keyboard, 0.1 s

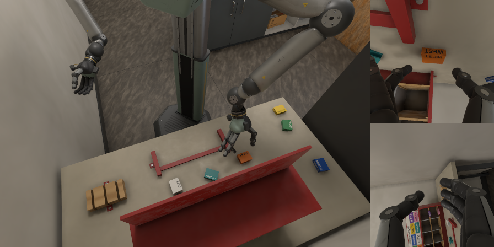R -523 683 630, -20 18 -96, 3 98 17, 30, tips 0 -24 144, 23 23 146, 0 23 147, -23 23 147. L 239 794 376, 21 80 -56, 93 0 35, 74, tips 0 47 145, 23 -100 131, 0 -45 147, -23 -100 131. Base. Camera 858, -2 85 53, 100 2 0

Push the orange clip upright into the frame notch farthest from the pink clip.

L> f4 s1 x1 thumb 0 -2 0 middle 0 1 0
